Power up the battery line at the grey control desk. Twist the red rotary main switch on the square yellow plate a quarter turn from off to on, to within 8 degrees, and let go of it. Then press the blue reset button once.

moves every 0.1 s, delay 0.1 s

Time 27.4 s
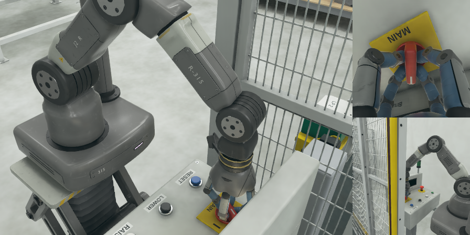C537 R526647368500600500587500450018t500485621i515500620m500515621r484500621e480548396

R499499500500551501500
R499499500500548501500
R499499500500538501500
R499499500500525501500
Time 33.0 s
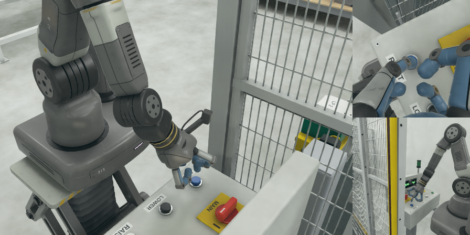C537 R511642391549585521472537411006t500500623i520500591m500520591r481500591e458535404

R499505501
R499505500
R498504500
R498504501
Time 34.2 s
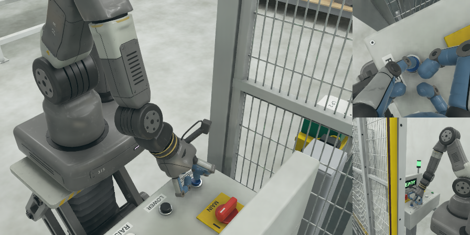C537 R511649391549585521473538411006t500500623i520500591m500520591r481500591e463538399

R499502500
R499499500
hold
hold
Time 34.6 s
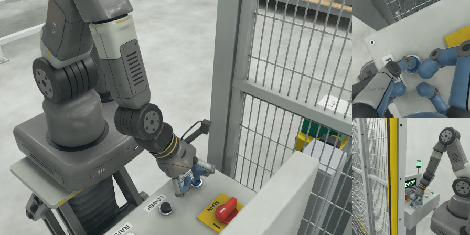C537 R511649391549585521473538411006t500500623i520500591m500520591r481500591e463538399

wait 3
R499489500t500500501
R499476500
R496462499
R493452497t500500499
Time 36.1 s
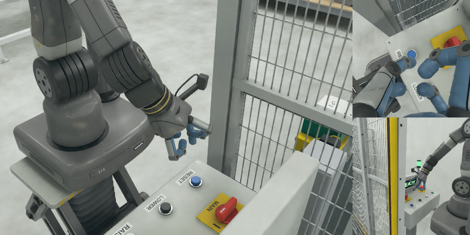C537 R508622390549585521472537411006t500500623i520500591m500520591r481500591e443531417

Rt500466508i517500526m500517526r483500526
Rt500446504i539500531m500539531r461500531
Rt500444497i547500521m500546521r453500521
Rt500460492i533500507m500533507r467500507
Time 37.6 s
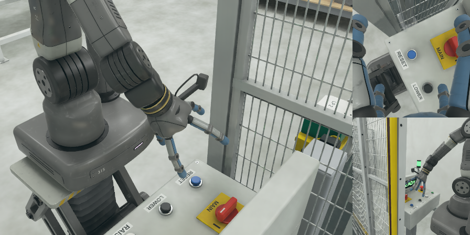C537 R508622390549585521472537411126t500427623i573500623m500572623r427500623e443531417

done
